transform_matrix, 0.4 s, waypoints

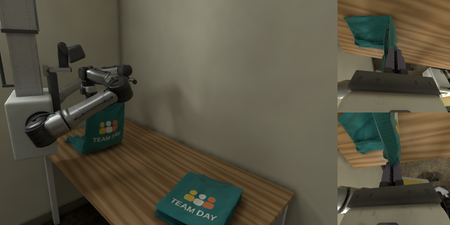R 288 104 342, 5 7 -100, 28 -96 -5, 4. L 500 166 341, -8 3 -100, 28 -96 -5, 4. Base. Camera 99 -1260 690, 44 85 -29, 89 -45 3
right matrix: 0.958 0.284 0.051 0.288 0.280 -0.957 0.070 0.104 0.069 -0.053 -0.996 0.342; gripper: 0.004
left matrix: 0.956 0.283 -0.083 0.500 0.286 -0.958 0.026 0.166 -0.072 -0.049 -0.996 0.341; gripper: 0.004
base: 0.000 0.000 0.000

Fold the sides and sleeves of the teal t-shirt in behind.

right matrix: 0.958 0.283 0.051 0.288 0.280 -0.958 0.070 0.102 0.069 -0.052 -0.996 0.341
left matrix: 0.956 0.282 -0.081 0.502 0.285 -0.958 0.033 0.164 -0.068 -0.055 -0.996 0.340
